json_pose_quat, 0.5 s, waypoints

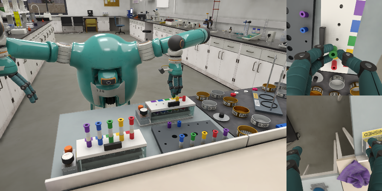R 553 -316 237, 1 0 -100, 0 100 0, 126, tips 0 -75 146, 12 74 147, -12 74 147. L 371 327 147, 5 2 -100, -98 -21 -5, 5, tips 0 12 145, 12 -10 147, -12 -10 146. Camera 1217 45 527, -90 14 -41, 15 99 1
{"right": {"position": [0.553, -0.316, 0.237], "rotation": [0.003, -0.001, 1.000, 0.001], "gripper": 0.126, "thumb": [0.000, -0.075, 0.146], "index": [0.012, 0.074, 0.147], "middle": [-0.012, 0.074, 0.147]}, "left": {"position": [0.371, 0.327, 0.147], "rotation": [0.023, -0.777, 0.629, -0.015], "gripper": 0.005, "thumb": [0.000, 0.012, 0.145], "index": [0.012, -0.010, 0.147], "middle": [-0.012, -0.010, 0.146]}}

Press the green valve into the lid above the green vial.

{"left": {"position": [0.365, 0.319, 0.131], "rotation": [0.018, -0.775, 0.631, -0.015], "gripper": 0.000, "thumb": [0.000, 0.002, 0.140], "index": [0.012, -0.001, 0.143], "middle": [-0.012, -0.002, 0.143]}}
